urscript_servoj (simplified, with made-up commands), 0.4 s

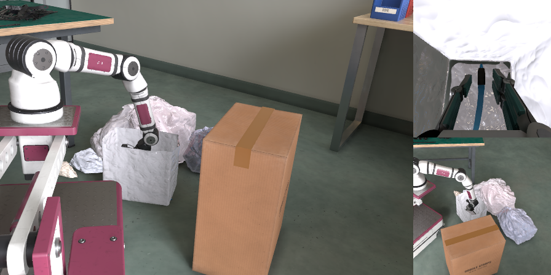R joints 48 98 -6 67 -131 -42 -166, 719 -290 72, 15 46 -87, 95 -30 1, 42. Torso joints 9. Camera -945 -250 1021, 89 -22 -41, -21 -97 8
servoj([0.8393, 1.7171, -0.1014, 1.1626, -2.2856, -0.7387, -2.8896])
rq_move(165)
set_torso([0.009])

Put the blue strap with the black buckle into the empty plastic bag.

servoj([0.8502, 1.5132, -0.1238, 1.3643, -2.2935, -0.7647, -2.9166])
